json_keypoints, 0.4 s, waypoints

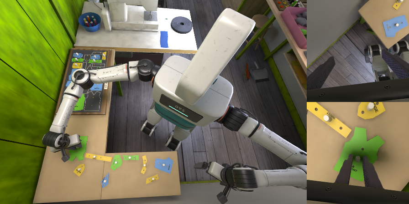R 539 -404 23, 0 0 -100, 77 -63 0, 26. L 300 280 200, 0 0 -100, 0 -100 0, 128. Base. Camera 440 -27 958, -39 -14 -91, -51 86 9
{"right": {"points": [539.1, -404.3, 143.3, 521.5, -389.8, 23.2, 557.2, -418.9, 23.3]}, "left": {"points": [300.5, 279.6, 319.9, 300.5, 205.5, 199.9, 300.5, 353.5, 199.9]}, "base": [0.0, 0.0, 0.000]}

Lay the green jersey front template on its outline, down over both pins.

{"right": {"points": [539.2, -404.5, 143.5, 528.1, -395.3, 23.5, 550.7, -413.7, 23.5]}, "base": [0.0, 0.1, 0.000]}
